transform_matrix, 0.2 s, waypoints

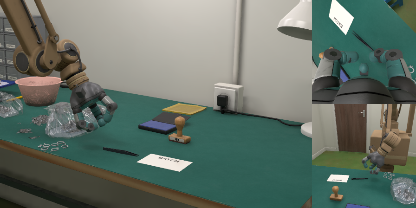R 606 -124 77, 9 -55 -83, -14 82 -56, 28, tips 0 -24 109, 21 12 109, -21 12 109. Camera -385 -984 464, 80 55 -24, 57 -82 1
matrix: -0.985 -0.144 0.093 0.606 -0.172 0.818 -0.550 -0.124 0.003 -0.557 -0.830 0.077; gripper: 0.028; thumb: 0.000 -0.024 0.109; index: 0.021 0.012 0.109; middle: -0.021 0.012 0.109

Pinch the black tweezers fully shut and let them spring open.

matrix: -0.983 -0.160 0.094 0.613 -0.185 0.814 -0.551 -0.159 0.011 -0.559 -0.829 0.055; gripper: 0.027; thumb: 0.000 -0.025 0.110; index: 0.021 0.012 0.110; middle: -0.021 0.012 0.110
